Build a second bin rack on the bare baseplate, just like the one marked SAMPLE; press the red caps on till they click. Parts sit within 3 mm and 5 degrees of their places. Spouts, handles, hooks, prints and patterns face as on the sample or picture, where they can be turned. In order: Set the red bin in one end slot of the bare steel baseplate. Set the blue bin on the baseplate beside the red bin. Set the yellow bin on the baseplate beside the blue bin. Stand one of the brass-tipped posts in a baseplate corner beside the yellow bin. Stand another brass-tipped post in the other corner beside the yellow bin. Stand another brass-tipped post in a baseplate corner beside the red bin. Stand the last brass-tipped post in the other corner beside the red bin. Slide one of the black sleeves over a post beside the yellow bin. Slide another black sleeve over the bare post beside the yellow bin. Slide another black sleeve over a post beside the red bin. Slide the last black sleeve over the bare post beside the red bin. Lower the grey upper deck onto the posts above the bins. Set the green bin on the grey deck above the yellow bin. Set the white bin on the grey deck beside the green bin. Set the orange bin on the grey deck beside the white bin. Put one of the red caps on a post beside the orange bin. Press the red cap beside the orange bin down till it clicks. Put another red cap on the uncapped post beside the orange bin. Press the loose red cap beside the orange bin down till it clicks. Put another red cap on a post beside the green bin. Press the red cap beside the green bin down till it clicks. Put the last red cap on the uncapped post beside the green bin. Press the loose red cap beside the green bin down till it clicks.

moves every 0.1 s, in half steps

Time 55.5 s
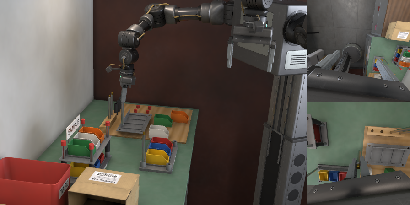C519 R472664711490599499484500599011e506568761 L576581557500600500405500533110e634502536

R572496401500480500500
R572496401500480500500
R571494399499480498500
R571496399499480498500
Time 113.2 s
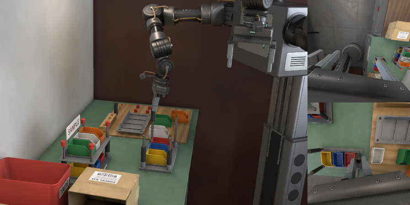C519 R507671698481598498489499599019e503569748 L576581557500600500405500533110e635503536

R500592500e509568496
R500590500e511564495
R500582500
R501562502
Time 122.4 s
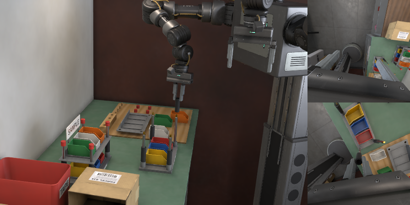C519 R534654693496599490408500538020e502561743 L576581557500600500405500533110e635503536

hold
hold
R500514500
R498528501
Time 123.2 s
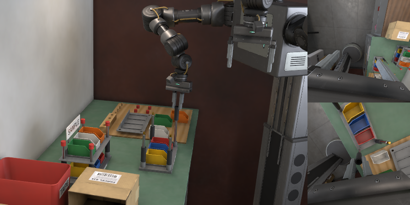C519 R534666693496599490408500538020e502570744 L576581557500600500405500533110e635503536

R500590500
R500594500
R499590503
R499582503
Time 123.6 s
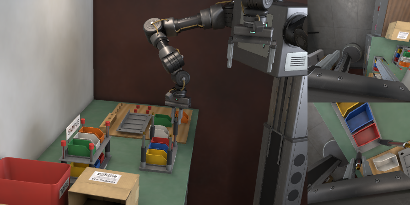C519 R534685693496599490408500538020e505585746 L576581557500600500405500533110e635503536

R501560502
R500538500
R502516499
hold
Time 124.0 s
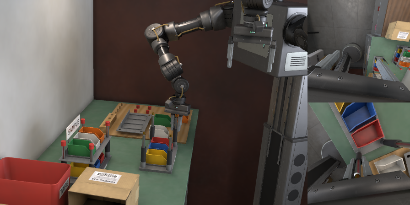C519 R534691693496599490408500538020e508592747 L576581557500600500405500533110e635503536

hold
R500502500
hold
R500502500500500500512
hold
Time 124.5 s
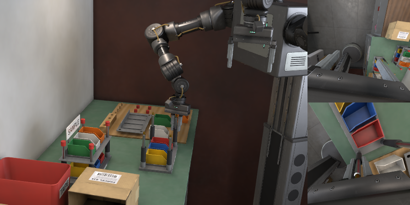C519 R534691693496599490408500538020e508592747 L576581557500600500405500533110e635503536

hold
hold
hold
hold
R500478500e492480496
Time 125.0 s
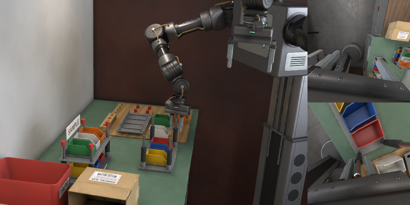C519 R534692693496599490408500538032e508592747 L576581557500600500405500533110e635503536

R500456500e488466494
R499432498e483448493
R502418499e481440494
R500404500e480424489
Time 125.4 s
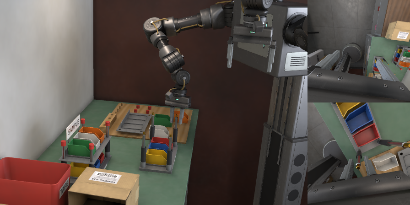C519 R534680693496599490408500538032e505583746 L576581557500600500405500533110e635503536

R496406505500500500492
R471432528502496499500
R446464555503494498500
R426498576503492498500
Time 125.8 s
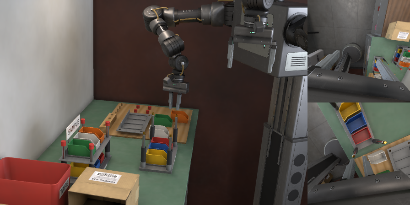C519 R529665698496599491407500536024e504570753 L577581556500600500405500533110e635503536

R421520582504492499500
R422532584504492499500e529500587
R421534579504492499500e527498574
R422534576504492499500e526498565
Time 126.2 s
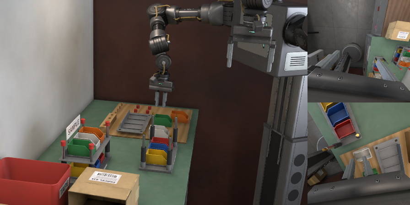C519 R513671715498600493405500531024e510569772 L576581557500600500405500533110e635503536

R422534576504492499500
R422534581504492499500
R421534582503492501500
R419534580503490501500
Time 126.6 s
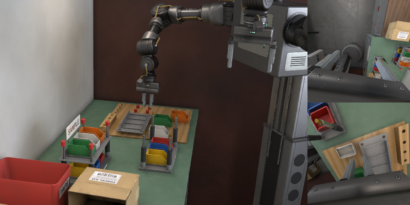C519 R498677731499600496403500526024e514570780 L576581557500600500405500533110e635503536

R421534579504490499500
R422534576504492499500
R423534575504492502500
R427542573504492502500e492518479
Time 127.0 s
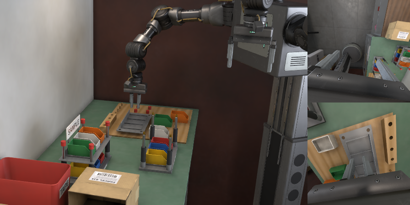C519 R482684747500600498402500520024e515573780 L576581557500600500405500533110e635503536

R431548570503492501500
R450548547503494501500
R472544529
R488526511
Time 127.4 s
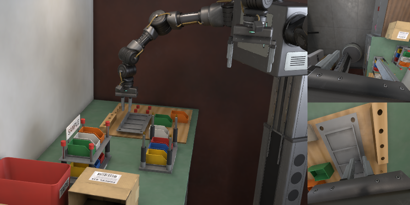C519 R472694758500600500401500516024e513580774 L576581557500600500405500533110e635503536

R497508502
hold
hold
hold
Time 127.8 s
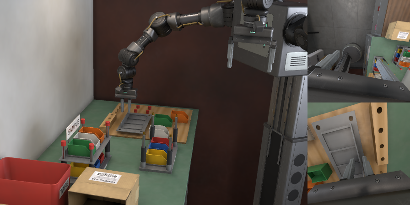C519 R472695758500600500401500516024e513581773 L576581557500600500405500533110e635503536

R500512500
R500524500
R502536499
R502542499
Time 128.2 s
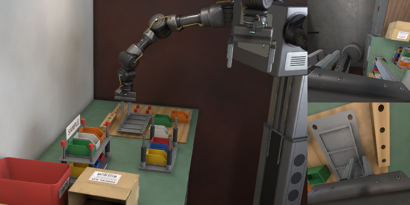C519 R472699758500600500401500516024e513584771 L576581557500600500405500533110e635503536

R500538500
R501528502
R500514500
hold
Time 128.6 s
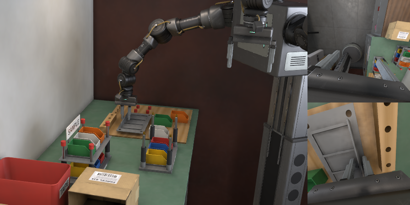C519 R472705758500600500401500516024e513589768 L576581557500600500405500533110e635503536

R500500500
R500500500500500500476
hold
R500500500
hold
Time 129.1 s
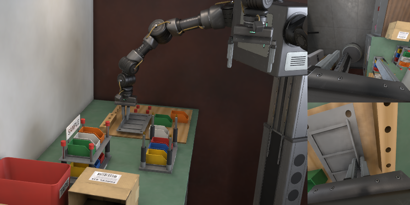C519 R472705758500600500401500516004e513589768 L576581557500600500405500533110e635503536

hold
hold
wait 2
R500478500
R500454500
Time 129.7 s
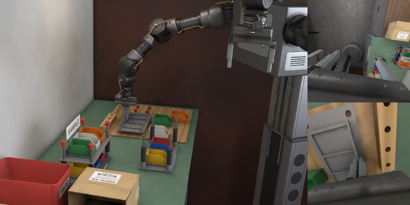C519 R472703758499600500401499516004e513588769 L576581557500600500405500533110e635503536

R499420498
R503394498
R506380491
R509378482
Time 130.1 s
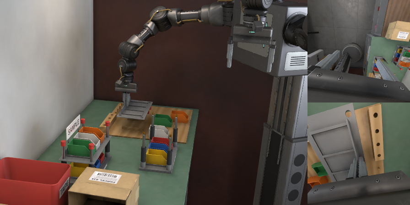C519 R472683757499600500401499516004e513574778 L576581557500600500405500533110e634503536

R512384465
R518394449
R526418426
R534444406
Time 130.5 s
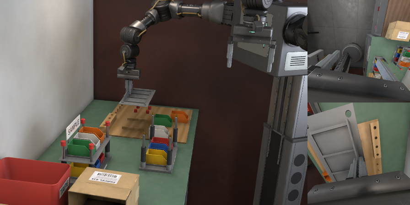C519 R476665746499600500401499516004e514562781 L576581557500600500405500533110e634503536

R541472394e474484452 Le500502500
R543488390
R542498388
R541500387
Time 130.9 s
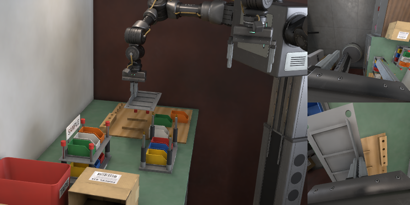C519 R483663724499600500401499516004e509561771 L576581557500600500405500533110e635503536

R543500387
R544498389
R543498387
R542500388e480508402
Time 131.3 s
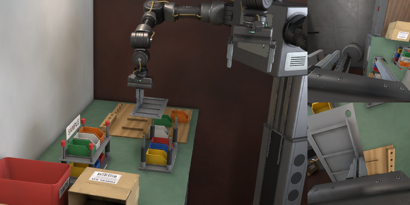C519 R491663701499600500401499516004e504563755 L576581557500600500405500533110e634503536

R542500388e485508398
R541498391e491508399
R541498391e498510402
R540498397e502508401
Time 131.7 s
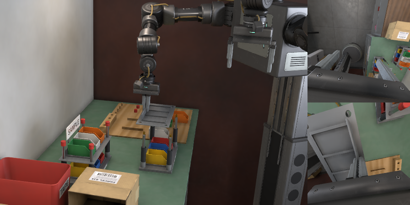C519 R499664679499600500401499516004e501565734 L576581557500600500405500533110e635503536

R534498416e506506421
R525498441e506504445
R511496470e503500473
R504496492
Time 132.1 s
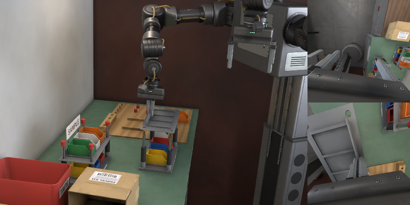C519 R503664668499600500401499516004e502566722 L576581556500600500405500533110e634503536

hold
hold
hold
R502506499499500496500
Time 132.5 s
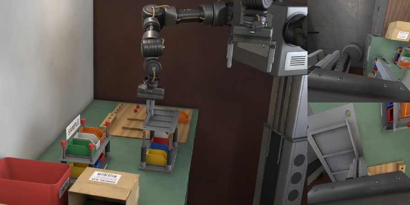C519 R503664668499600500401499516004e502566722 L576581557500600500405500533110e634503536

R502516499
R502524499
R501526502
R501526502
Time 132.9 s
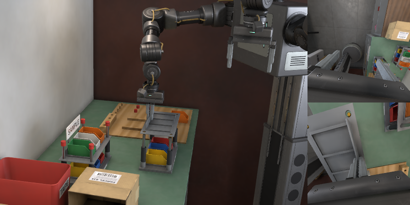C519 R503669668501600500401501516004e503569721 L576581557500600500405500533110e634503536

R501526502
R502534499
R503542501
R500548500
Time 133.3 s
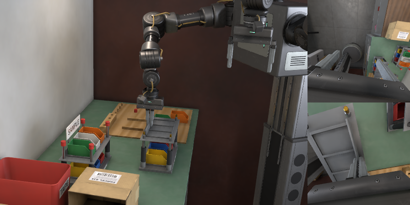C519 R503677668501600500401501516004e503575720 L576581556500600500405500533110e634503536

R501548502
R501540502
R502530499
R502514499
